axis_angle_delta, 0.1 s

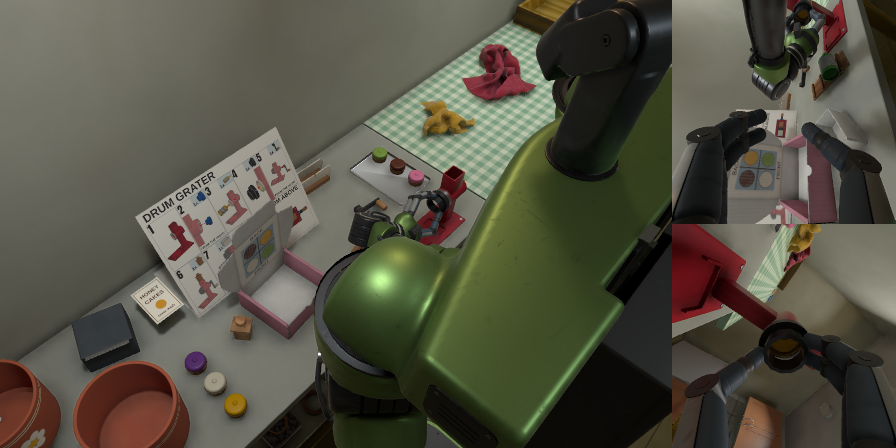R 420 -441 120, -1 -100 0, 67 0 74, 39, tips 0 -28 144, 12 28 146, -12 28 146. L 344 -69 169, 69 -70 -18, -29 -4 -96, 38, tips 0 28 146, 12 -27 146, -12 -27 147. Base. Camera -70 456 1232, 44 -46 -77, -72 -69 1

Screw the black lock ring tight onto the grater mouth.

right position: 0.0 -0.9 0.0; rotation: 0.77 0.07 0.64 0.1; gripper: 2.4; thumb: 0.0 2.8 -1.0; index: 0.0 -2.6 -0.9; middle: 0.0 -2.6 -0.9
left position: 0.0 0.0 0.0; gripper: 3.8; thumb: 0.0 -0.1 -0.1; index: 0.0 0.0 0.0; middle: 0.0 0.0 0.0
base: 0.0 0.0 0.0
